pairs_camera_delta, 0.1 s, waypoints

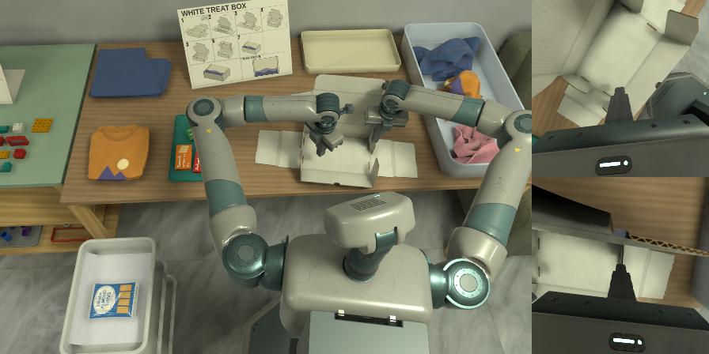R 383 -137 1432, 0 40 92, 100 8 -3, 0. L 186 -85 1379, 6 42 91, 60 71 -37, 0. Base. Camera 1981, 1 -53 -85

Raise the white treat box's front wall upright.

R: position x=+1 y=+4 z=+10 rotation rx=-0.4 ry=+0.0 rz=+0.0 grip=+1 | L: position x=-11 y=+4 z=-22 rotation rx=+3.6 ry=+3.4 rz=+12.2 | base forward=+0 left=+0 turn_left=+0.0
